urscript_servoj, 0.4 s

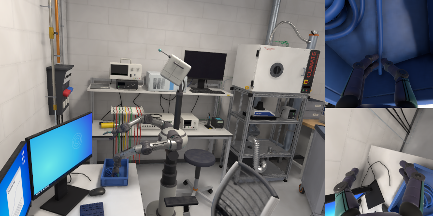R joints 122 -16 30 47 104 50 47, 547 -31 1030, 79 -25 -56, -61 -40 -69, 70, tips 0 -41 96, 8 40 97, -8 40 97. L joints 90 6 24 32 -33 -55 -25, 482 186 775, 11 5 -99, -80 60 -6, 3, tips 0 9 98, 8 -6 99, -8 -4 98. Torso joints 277. Camera 500 1701 1756, -21 -94 -26, -98 20 8
servoj([2.1230, -0.2821, 0.5260, 0.8267, 1.8106, 0.8780, 0.8171]) # right
rq_move(41) # right
set_thumb([0.000, -0.041, 0.096]) # right
set_index([0.008, 0.040, 0.097]) # right
set_middle([-0.008, 0.040, 0.097]) # right
servoj([1.5635, 0.0980, 0.4266, 0.5579, -0.5769, -0.9572, -0.4404]) # left
rq_move(246) # left
set_thumb([0.000, 0.009, 0.098]) # left
set_index([0.008, -0.006, 0.099]) # left
set_middle([-0.008, -0.004, 0.098]) # left
set_torso([0.277])

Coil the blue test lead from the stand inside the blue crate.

rq_move(40) # right
servoj([1.6155, 0.0914, 0.4317, 0.6364, -0.6325, -0.8974, -0.6424]) # left
rq_move(255) # left
set_thumb([0.000, -0.013, 0.086]) # left
set_index([0.008, 0.012, 0.090]) # left
set_middle([-0.008, 0.012, 0.090]) # left
